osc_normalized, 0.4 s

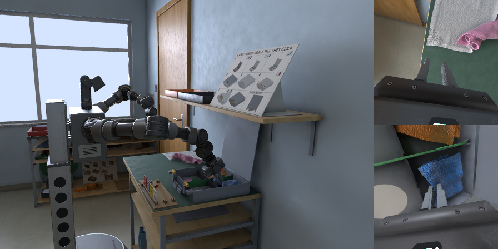R 668 -521 837, 47 -3 -88, 88 -4 47, 8. L 567 239 919, 24 -5 -97, -6 -100 4, 30. Base. Camera -53 -1699 1381, 40 90 -17, 91 -40 1

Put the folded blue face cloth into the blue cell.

[0.004, 0.000, 0.002, 0.006, 0.088, 0.000, 0.64, 0.000, 0.000, 0.000, 0.000, 0.000, 0.000, 0.46, 0.000, 0.000, 0.000]
